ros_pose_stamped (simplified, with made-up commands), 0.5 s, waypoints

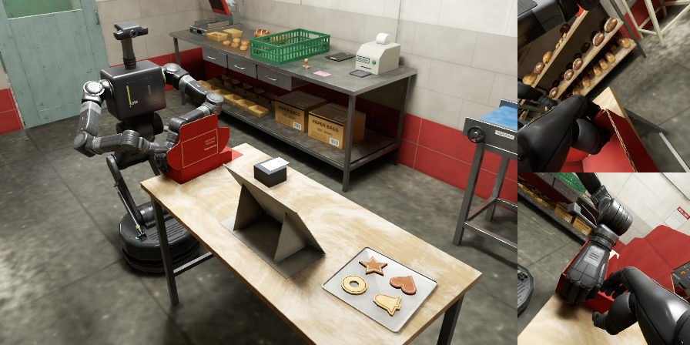R 516 -130 934, -6 19 -98, 0 98 19, 39, tips 15 20 124, 21 74 125, 4 74 125, -13 75 122, -28 77 109. L 456 -92 857, 15 0 -99, -3 100 0, 3, tips 15 -38 122, 21 -57 125, 4 -57 124, -12 -56 120, -27 -56 110. Base. Camera 2184 -840 1879, -69 52 -50, 62 78 -4
right_pose: {position: {x: 0.5156, y: -0.1302, z: 0.9339}, orientation: {x: 0.004, y: -0.995, z: -0.097, w: 0.029}}
right_gripper: {position: 0.0390}
right_thumb: {thumb_x: 0.0147, thumb_y: 0.0200, thumb_z: 0.1239}
right_index: {index_x: 0.0208, index_y: 0.0738, index_z: 0.1251}
right_middle: {middle_x: 0.0040, middle_y: 0.0743, middle_z: 0.1252}
right_ring: {ring_x: -0.0125, ring_y: 0.0750, ring_z: 0.1217}
right_little: {little_x: -0.0278, little_y: 0.0770, little_z: 0.1092}
left_pose: {position: {x: 0.4558, y: -0.0925, z: 0.8570}, orientation: {x: -0.016, y: 0.997, z: -0.001, w: 0.073}}
left_gripper: {position: 0.0035}
left_thumb: {thumb_x: 0.0145, thumb_y: -0.0382, thumb_z: 0.1223}
left_index: {index_x: 0.0214, index_y: -0.0569, index_z: 0.1249}
left_middle: {middle_x: 0.0042, middle_y: -0.0565, middle_z: 0.1237}
left_ring: {ring_x: -0.0118, ring_y: -0.0564, ring_z: 0.1200}
left_little: {little_x: -0.0275, little_y: -0.0562, little_z: 0.1097}
base: {forward: 0.0000, left: 0.0000, turn_left: 0.000}

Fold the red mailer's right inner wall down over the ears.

right_pose: {position: {x: 0.5181, y: -0.1157, z: 0.9193}, orientation: {x: 0.037, y: -0.995, z: -0.088, w: 0.002}}
right_gripper: {position: 0.0394}
right_thumb: {thumb_x: 0.0148, thumb_y: 0.0197, thumb_z: 0.1239}
right_index: {index_x: 0.0207, index_y: 0.0740, index_z: 0.1251}
right_middle: {middle_x: 0.0041, middle_y: 0.0741, middle_z: 0.1247}
right_ring: {ring_x: -0.0126, ring_y: 0.0754, ring_z: 0.1217}
right_little: {little_x: -0.0279, little_y: 0.0768, little_z: 0.1093}
left_pose: {position: {x: 0.4555, y: -0.0908, z: 0.8535}, orientation: {x: -0.016, y: 0.997, z: 0.001, w: 0.072}}
left_gripper: {position: 0.0002}
left_thumb: {thumb_x: 0.0166, thumb_y: -0.0615, thumb_z: 0.1122}
left_index: {index_x: 0.0198, index_y: -0.0390, index_z: 0.1172}
left_middle: {middle_x: 0.0048, middle_y: -0.0471, middle_z: 0.1195}
left_ring: {ring_x: -0.0116, ring_y: -0.0540, ring_z: 0.1191}
left_little: {little_x: -0.0275, little_y: -0.0559, little_z: 0.1097}
base: {forward: 0.0001, left: 0.0000, turn_left: 0.000}
